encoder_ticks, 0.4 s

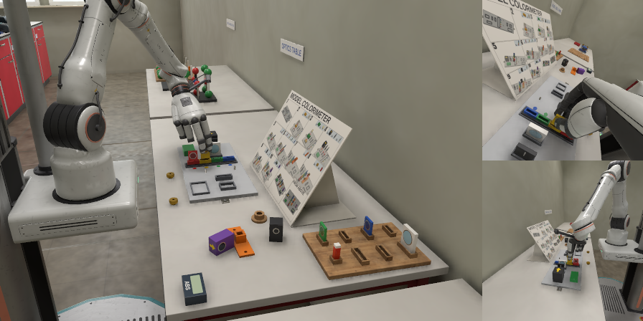R joints -57 26 108 -60 95 136, 415 280 80, 20 -8 -98, 4 -100 9, 1, tips 21 55 177, 33 78 178, 9 77 178, -14 60 80, -31 60 72. Torso joints 471. Base. Camera 245 -1022 592, 21 89 -40, 97 -23 -1
1396,2347,3282,1364,3125,3590,1,21,55,177,33,78,178,9,77,178,-14,60,80,-31,60,72,471,0,0,2048

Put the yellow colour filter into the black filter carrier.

1397,2355,3288,1369,3109,3606,0,23,72,171,31,68,174,9,68,173,-15,60,80,-30,59,72,471,0,0,2048
